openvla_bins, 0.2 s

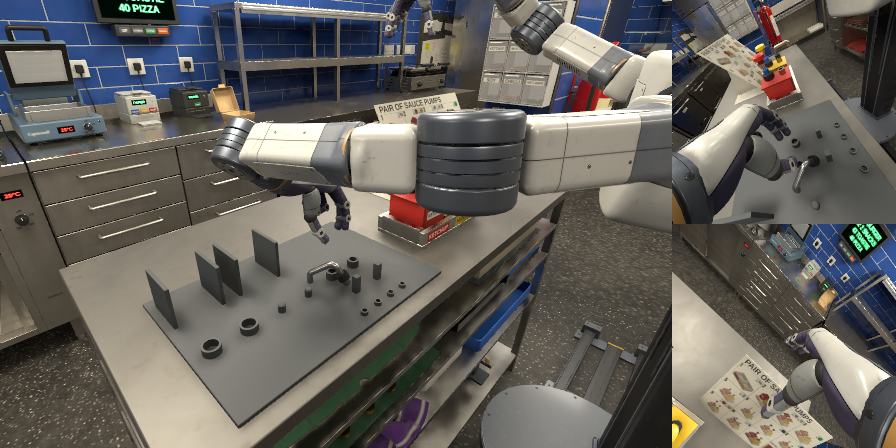R 188 -490 918, 0 89 45, -83 -25 50, 96, tips 15 -12 123, 21 106 124, 4 106 125, -13 107 122, -28 104 102. L -6 11 657, 29 87 39, -61 49 -63, 34, tips 15 -23 124, 23 -71 125, 6 -72 125, -10 -40 66, -22 -39 59. Base. Camera 421, 0 -89 -45

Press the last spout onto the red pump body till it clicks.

128 128 128 128 128 128 255 128 128 128 128 128 128 128 128 128 128 128 128 128 128 128 128 139 134 125 139 109 89 128 128 128 128 128 128 128 128 128 128 128 128 128 128 128 128 128 128
